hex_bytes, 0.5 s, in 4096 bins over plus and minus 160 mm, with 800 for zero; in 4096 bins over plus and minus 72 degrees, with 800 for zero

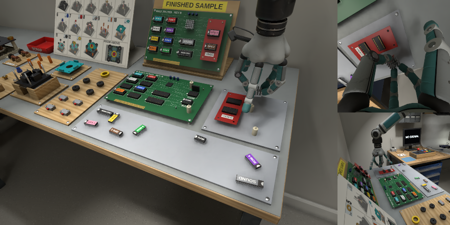R 212 343 495, 0 100 0, 97 0 -24, 26, tips 0 -22 146, 96 -31 141, 12 17 146, -11 17 146, -98 -32 141. Camera 406, -5 64 77, 100 7 0

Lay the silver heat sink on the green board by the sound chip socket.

9AF25E7F78027FA280EDE8008008007C680F81E8167E97FC7F47FE7FC800800800
